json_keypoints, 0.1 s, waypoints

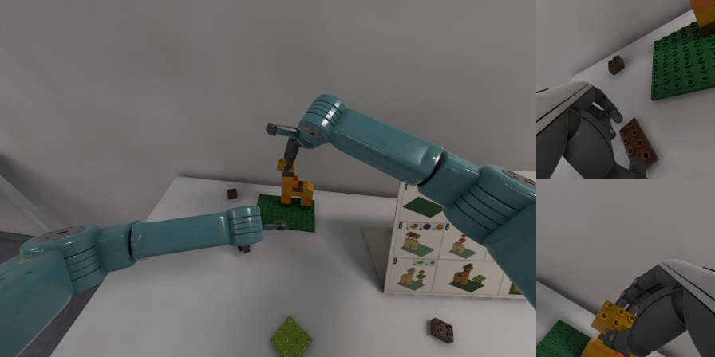R 640 -36 180, 3 24 -97, 99 -13 0, 29, tips 15 22 125, 22 66 126, 4 66 125. L 498 94 17, 0 0 -100, -88 -48 0, 35, tips 16 -13 110, 15 -81 111, 6 -44 74. Base. Head 2 42. Camera 161 3 547, 74 3 -67, 4 -100 0
{"right": {"points": [636.4, -65.0, 296.4, 615.9, -32.3, 180.2, 664.3, -38.9, 180.1], "thumb": [14.6, 22.3, 124.7], "index": [21.7, 65.9, 126.0], "middle": [3.8, 66.5, 125.5]}, "left": {"points": [498.5, 93.5, 136.7, 474.2, 80.7, 16.7, 522.2, 107.0, 16.7], "thumb": [15.5, -12.7, 110.2], "index": [15.0, -81.0, 111.5], "middle": [5.9, -43.7, 74.1]}, "base": [0.0, 0.0, 0.000], "head": [0.036, 0.731]}

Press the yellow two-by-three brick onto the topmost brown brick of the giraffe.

{"right": {"points": [636.3, -64.9, 298.2, 615.6, -32.5, 181.9, 664.3, -39.2, 181.8], "thumb": [14.9, 22.5, 124.6], "index": [21.6, 67.2, 125.9], "middle": [3.8, 67.9, 125.3]}, "left": {"points": [497.5, 93.3, 128.7, 473.6, 80.7, 8.7, 520.9, 106.2, 8.7], "thumb": [15.6, -12.4, 110.1], "index": [14.6, -80.4, 111.4], "middle": [5.9, -43.9, 74.0]}, "base": [0.0, 0.4, 0.000], "head": [0.037, 0.731]}
